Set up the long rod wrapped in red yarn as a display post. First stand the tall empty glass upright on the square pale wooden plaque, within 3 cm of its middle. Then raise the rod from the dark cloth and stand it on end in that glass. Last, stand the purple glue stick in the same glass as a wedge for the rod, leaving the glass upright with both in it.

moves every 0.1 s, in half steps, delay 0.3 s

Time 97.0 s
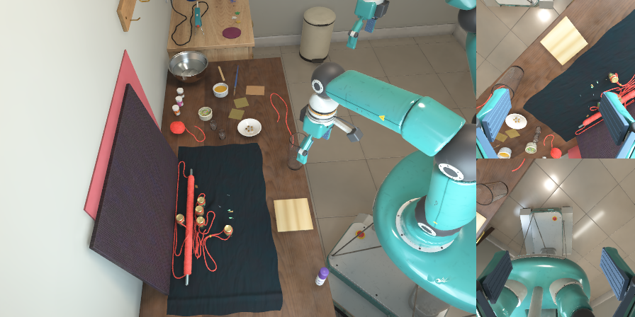C553 R588647472500600499567501574096e649615447 L543673387500600499433500426096e590607330

L501554589
L501554589
L502554587
L502554587
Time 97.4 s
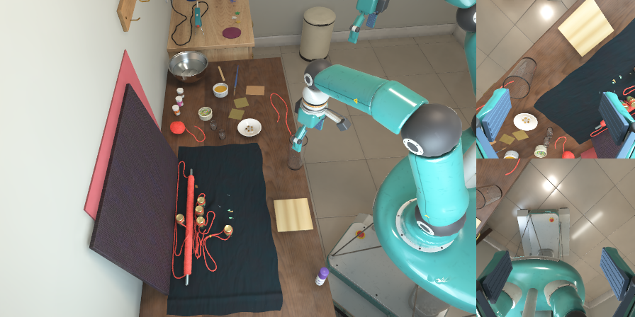C553 R589647477500600500567500574096e650617449 L544686406500600499433500426096e581610345

L500558580
L500564568
L499558546
L499546523
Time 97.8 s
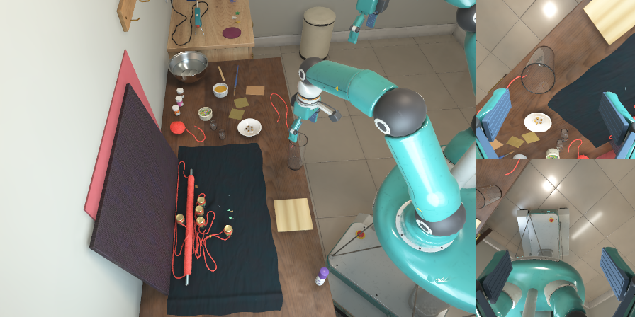C553 R589647477500600500567500574096e650616449 L544698425500600499433500426096e575616362

L500526506
hold
L501498498
hold
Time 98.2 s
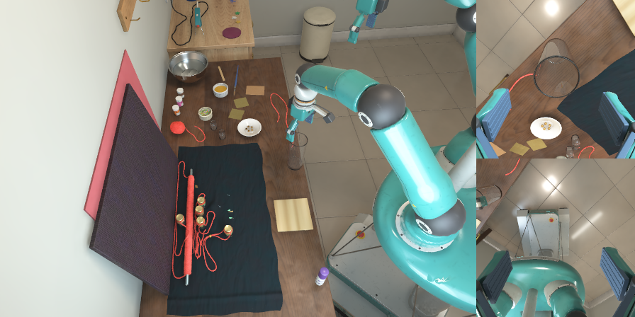C553 R589647477500600500567500574096e650616449 L544710434500600499433500426096e571623373

hold
hold
hold
R503494499 L501496498
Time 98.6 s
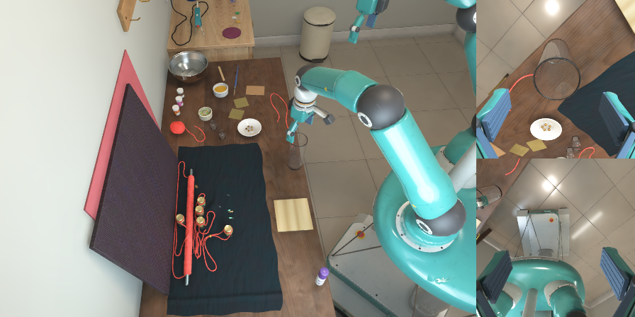C553 R589647477500600500567500574096e650616449 L544711434500600500433500426096e571623374

L501494498
hold
hold
L502502501
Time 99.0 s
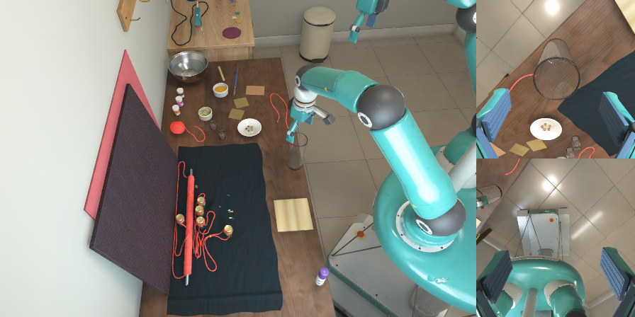C553 R589647477500600500567500574096e650617449 L544711434500600500433500426096e571623374

L502518501
L501538498
L501554496
L501560498
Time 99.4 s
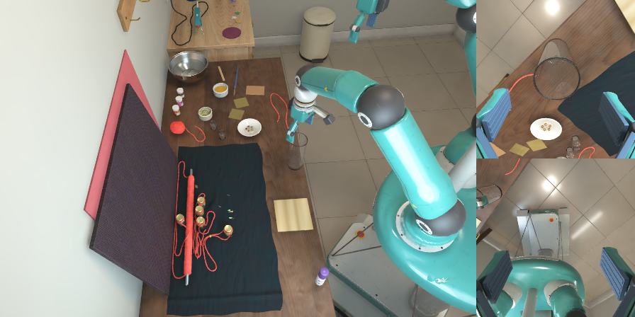C553 R589647477500600500567500574096e650616449 L544711434500600500433500426096e571623374

L501552498
L501540498
L501520498
hold
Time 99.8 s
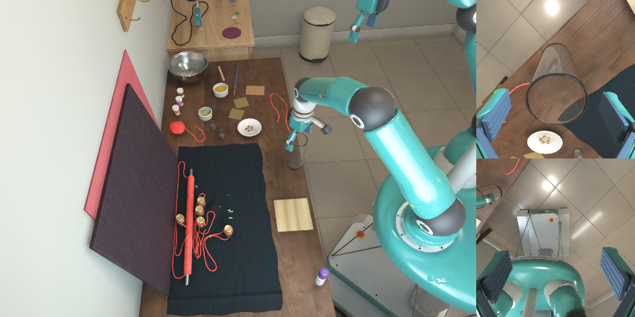C553 R589647477500600500567500574096e650616449 L544724434500600500433500426096e568627376

hold
L501496498500500500460
L501498498500500500460
L501498498500500500460
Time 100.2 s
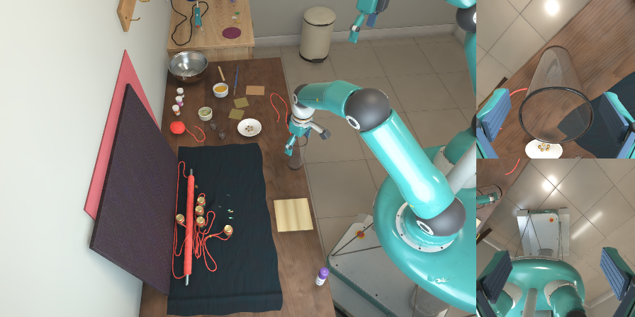C553 R589647477500600500567500574096e650616449 L544728434500600500433500426096e566629378

L503498499500500500460
L502496501500500500466
hold
hold
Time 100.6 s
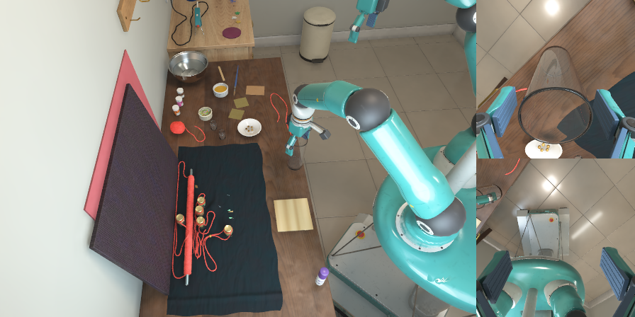C553 R589647477500600500567500574096e650616449 L544728433500600500433500426079e566629378

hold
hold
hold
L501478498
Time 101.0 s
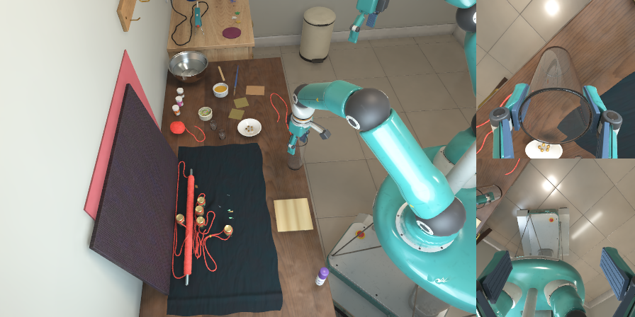C553 R589647477500600500567500574096e650617449 L544728433500600500433500426061e566629378

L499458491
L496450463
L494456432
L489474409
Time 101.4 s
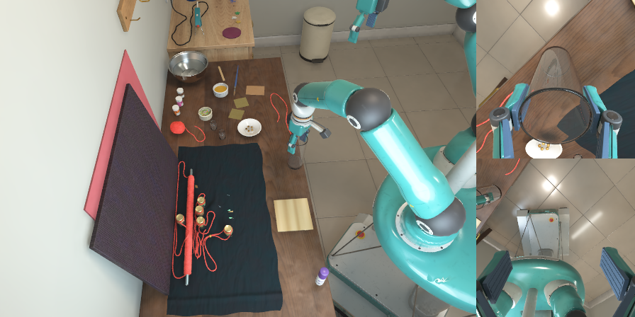C553 R589647477500600500567500574096e650617449 L544725433500600500433500426061e567629377

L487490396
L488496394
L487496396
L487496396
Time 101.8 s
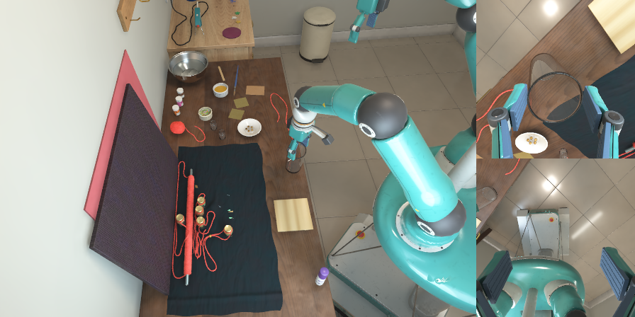C553 R590647477500600500567500574096e650617449 L542718418500600501433501426063e568621365

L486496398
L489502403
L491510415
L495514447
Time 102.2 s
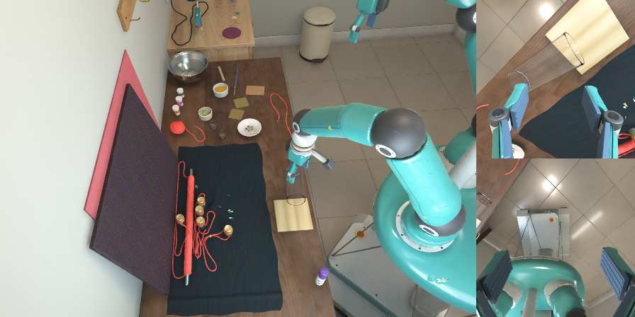C553 R589647477500600500567500574096e650617449 L539718395500600500433501426062e570616349

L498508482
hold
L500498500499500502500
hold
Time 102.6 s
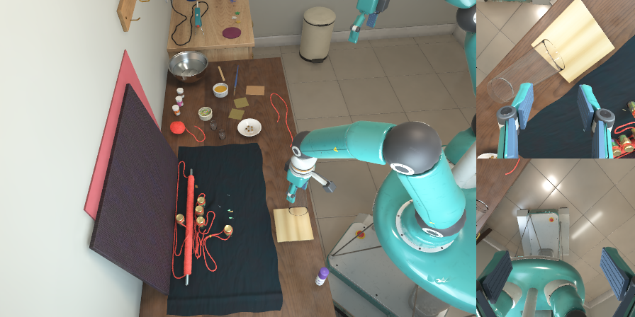C553 R589647477500600500567500574096e650617449 L537721380501600500433501426052e572615339

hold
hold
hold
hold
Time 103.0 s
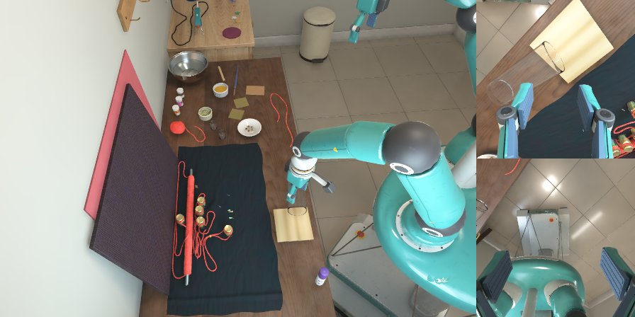C553 R589647477500600500567500574096e650616449 L537721380500600500433500426052e572615339

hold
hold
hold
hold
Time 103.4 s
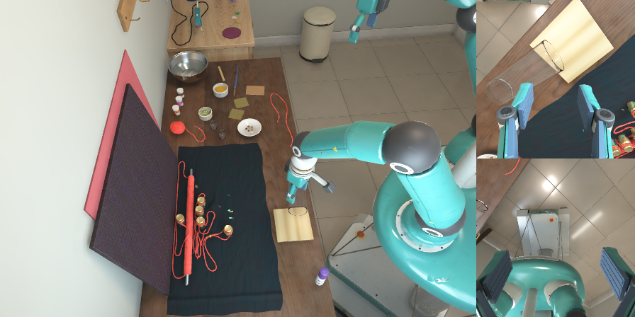C553 R589647477500600500567500574096e650616449 L537721380500600500433500426052e572615339

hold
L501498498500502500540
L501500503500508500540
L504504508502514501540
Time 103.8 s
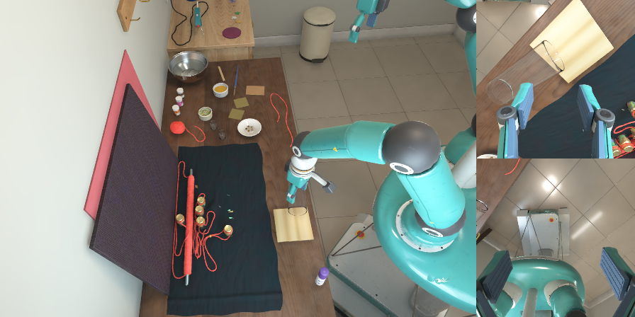C553 R589647477500600500567500574096e650616449 L537721380500600500433500426052e572615339

L504506512504524501537
L506508513504532501500
L506510515504536501500
L505510516504536501500
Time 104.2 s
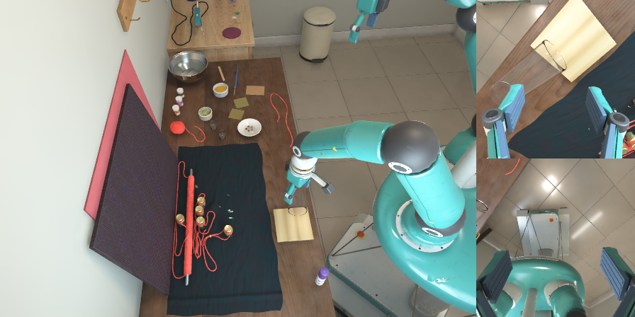C553 R589647477500600500567500574096e650617449 L537722381499600501427500431077e572615340

L505510516504536501500
L507510517504538501500
L507512515504538501500
L506512515504536501500
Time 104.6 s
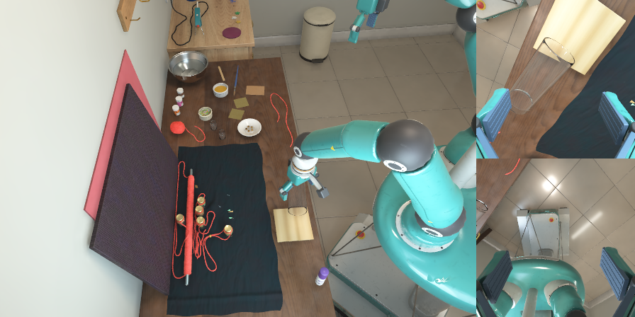C553 R589647477500600500567500574096e650617449 L538724385499600504412501453096e571616341

L506510515504536501500
L505510516504536501500
L505510516504536501500
L506510515503532503500
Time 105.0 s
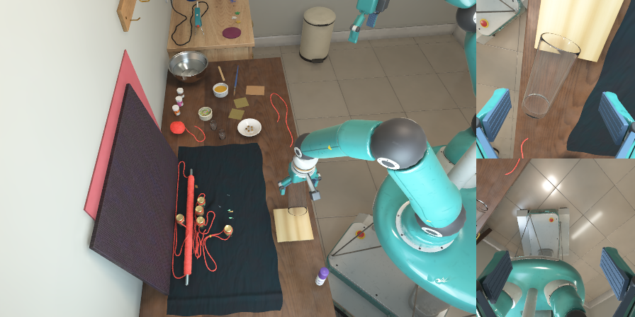C553 R589647477500600500567500574096e650616449 L539727388500600507402501480096e569617343

L505518510501522503500
L505526504502512501500
L502518501
hold
